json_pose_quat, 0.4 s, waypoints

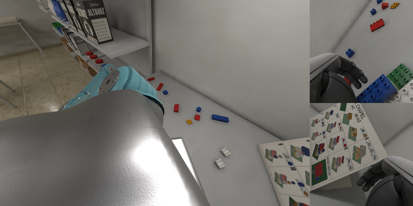R 469 -300 238, 0 0 -100, 96 29 0, 51, tips 15 14 124, 21 80 125, 4 79 125. L 50 616 79, -1 -1 -100, -99 -11 1, 45, tips 15 -16 124, 24 -76 125, 7 -76 125. Base. Head 78 49. Camera 91 77 584, 14 65 -75, 98 -21 0
{"right": {"position": [0.469, -0.300, 0.238], "rotation": [0.000, 0.596, 0.803, 0.000], "gripper": 0.051, "thumb": [0.015, 0.014, 0.124], "index": [0.021, 0.080, 0.125], "middle": [0.004, 0.079, 0.125]}, "left": {"position": [0.050, 0.616, 0.079], "rotation": [0.005, 0.746, -0.666, 0.001], "gripper": 0.045, "thumb": [0.015, -0.016, 0.124], "index": [0.024, -0.076, 0.125], "middle": [0.007, -0.076, 0.125]}, "base": [0.000, 0.000, 0.000], "head": [1.360, 0.849]}

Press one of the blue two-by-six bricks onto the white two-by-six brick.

{"right": {"thumb": [0.015, 0.013, 0.124]}, "left": {"position": [0.050, 0.616, 0.094], "gripper": 0.044}}
